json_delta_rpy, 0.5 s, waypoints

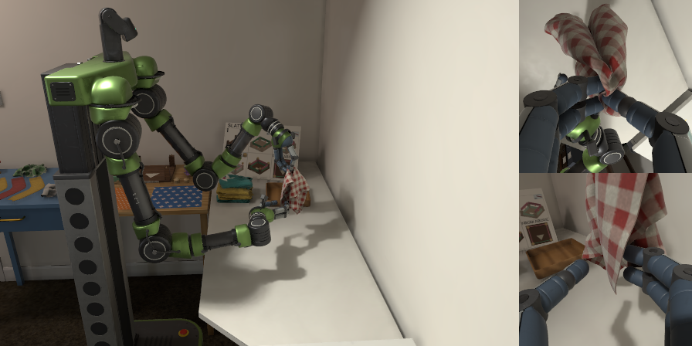R 580 47 168, 64 76 -3, 76 -64 0, 33, tips 0 -25 146, 12 25 147, -12 25 146. L 616 75 308, 24 -24 -94, 66 -67 34, 0, tips 0 5 142, 12 -6 144, -12 -7 144. Base. Camera 427 -1431 914, 5 92 -38, 100 -5 0

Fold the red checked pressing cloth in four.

{"right": {"position": {"x": 0.0, "y": 0.0, "z": 0.1}, "grip": 0.20, "thumb": {"thumb_x": 0.0, "thumb_y": 4.6, "thumb_z": -0.5}, "index": {"index_x": 0.0, "index_y": -3.0, "index_z": -0.5}, "middle": {"middle_x": 0.0, "middle_y": -3.0, "middle_z": 0.0}}, "left": {"position": {"x": -0.1, "y": -0.2, "z": 0.1}, "thumb": {"thumb_x": 0.0, "thumb_y": -19.6, "thumb_z": -11.7}, "index": {"index_x": 0.0, "index_y": 15.4, "index_z": -8.1}, "middle": {"middle_x": 0.0, "middle_y": 15.6, "middle_z": -8.0}}}
